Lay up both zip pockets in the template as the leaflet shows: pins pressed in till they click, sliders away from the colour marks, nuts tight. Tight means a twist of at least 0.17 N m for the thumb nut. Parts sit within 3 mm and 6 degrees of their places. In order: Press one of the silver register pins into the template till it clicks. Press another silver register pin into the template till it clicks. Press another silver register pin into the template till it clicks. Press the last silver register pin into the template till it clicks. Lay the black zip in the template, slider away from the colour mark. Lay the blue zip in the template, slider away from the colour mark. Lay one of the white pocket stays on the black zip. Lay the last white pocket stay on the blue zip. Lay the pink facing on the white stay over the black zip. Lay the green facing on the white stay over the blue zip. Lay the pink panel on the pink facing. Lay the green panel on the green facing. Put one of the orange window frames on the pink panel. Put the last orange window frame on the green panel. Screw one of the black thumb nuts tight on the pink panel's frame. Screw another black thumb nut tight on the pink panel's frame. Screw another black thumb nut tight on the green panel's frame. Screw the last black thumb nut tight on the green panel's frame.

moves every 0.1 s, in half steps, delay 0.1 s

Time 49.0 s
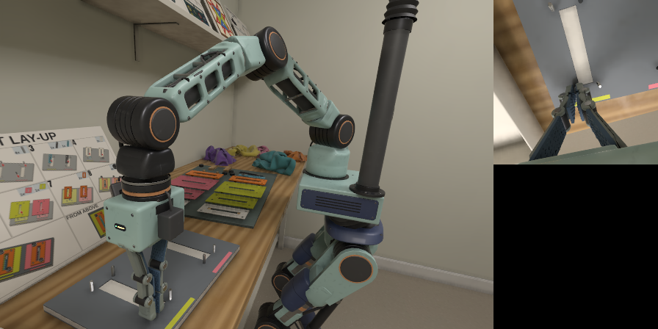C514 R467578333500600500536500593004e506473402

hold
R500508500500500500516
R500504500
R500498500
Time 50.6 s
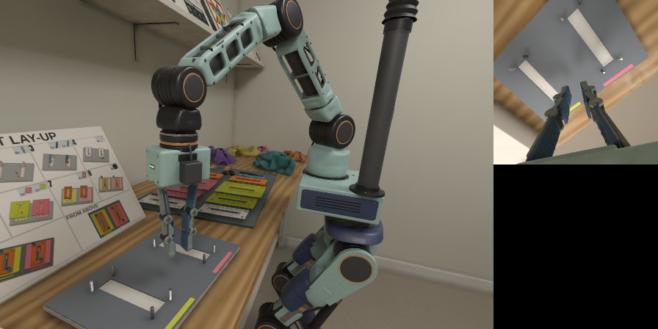C514 R472565359499600500575501566022e517450420

R515500590501536497500e526466546
R516500592502536499500e530468540
R515500590502536499500
R515500590502536499500
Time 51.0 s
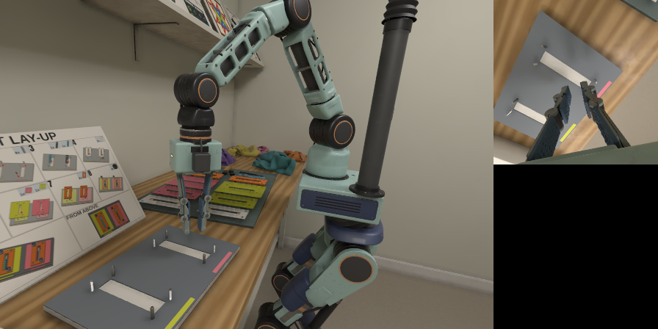C514 R476565379499600500590501543022e523442430

R515500590502536499500
R516498592501536497500
R514500592499536498500
R514500592500538500500
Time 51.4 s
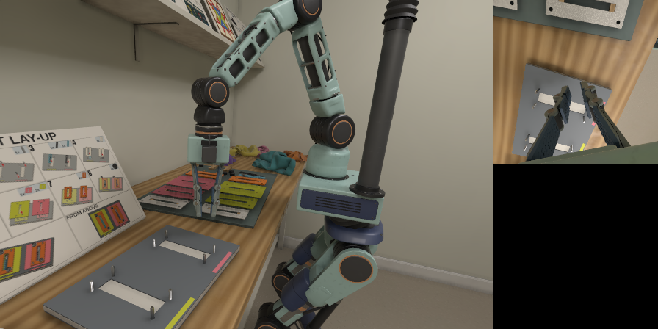C514 R479565399500600500599500516022e531436437

R515500590502536499500
R515500590502536499500
R514500586502534499500
R509500552502520499500
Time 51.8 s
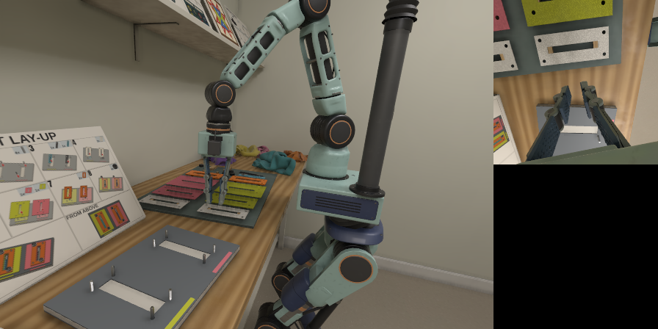C514 R483565419500600499599500488022e538432444

R504500518
hold
R500500500502500499500
hold
